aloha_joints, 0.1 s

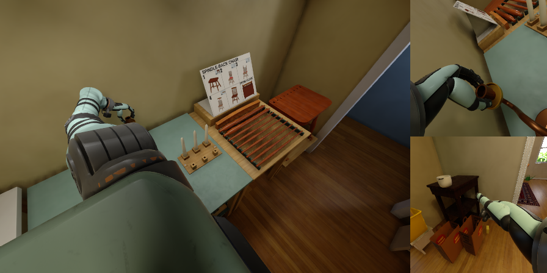R joints -28 44 44 99 55 -54 89, 277 -706 338, 74 6 -67, 8 -100 0, 0, tips 54 81 67, 19 68 88, 4 70 94. L joints -22 60 47 31 113 -76 -52, 65 799 201, -2 -1 -100, -95 -30 2, 35, tips 13 -15 105, 20 -63 106, 5 -63 105. Torso joints 417. Base. Head 54 50. Camera 37 63 786, 37 52 -77, 81 -59 0
[-0.384, 1.042, 0.818, 0.544, 1.978, -1.321, -0.904, 0.43, 0.013, -0.015, 0.105, 0.020, -0.063, 0.106, 0.005, -0.063, 0.105, -0.482, 0.771, 0.770, 1.725, 0.967, -0.935, 1.557, 0.00, 0.054, 0.081, 0.067, 0.019, 0.068, 0.088, 0.004, 0.070, 0.094, 0.417, 0.000, 0.000, 0.000, 0.943, 0.873]

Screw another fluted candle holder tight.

[-0.550, 0.962, 0.761, 0.861, 1.823, -1.045, -0.513, 0.43, 0.013, -0.016, 0.105, 0.020, -0.064, 0.105, 0.005, -0.063, 0.105, -0.483, 0.771, 0.770, 1.724, 0.968, -0.934, 1.556, 0.00, 0.054, 0.081, 0.067, 0.019, 0.068, 0.088, 0.004, 0.070, 0.094, 0.417, 0.000, 0.000, 0.000, 0.942, 0.873]
